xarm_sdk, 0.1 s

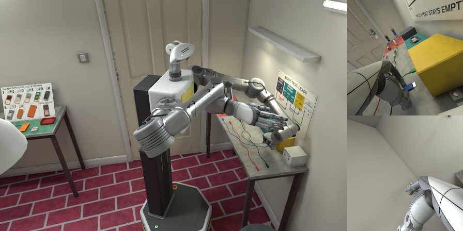R 552 -279 1398, 89 42 -19, 44 -89 12, 104, tips 9 -10 133, 25 112 135, 7 113 135, -11 113 131. L 601 238 838, 3 9 -100, 58 -81 -5, 1, tips 18 -41 122, 18 -67 123, 7 -48 68, -11 -47 60. Base. Camera 487 -1120 1894, -32 78 -53, 94 35 -5
right.set_servo_cartesian([552.2, -278.6, 1397.8, 148.7, -76.8, 57.2])
right.set_gripper_position(850)
right.move_thumb(8.8, -9.9, 133.1)
right.move_index(24.9, 112.2, 134.9)
right.move_middle(6.5, 112.7, 135.3)
right.move_ring(-11.4, 113.1, 131.3)
left.set_servo_cartesian([601.4, 238.0, 838.5, -176.9, -4.3, 35.1])
left.set_gripper_position(7)
left.move_thumb(18.1, -40.8, 121.6)
left.move_index(18.2, -67.2, 123.2)
left.move_middle(6.8, -48.4, 67.6)
left.move_ring(-10.8, -46.7, 60.5)
base.move(0.0, 0.0, 0.0)

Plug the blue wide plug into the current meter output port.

right.set_servo_cartesian([552.5, -278.7, 1397.6, 148.4, -76.8, 57.5])
left.set_servo_cartesian([607.5, 241.2, 837.7, -176.9, -4.4, 35.1])
left.set_gripper_position(0)
left.move_thumb(20.1, -60.3, 113.6)
left.move_index(22.4, -48.3, 113.3)
base.move(-0.1, 0.0, 0.0)
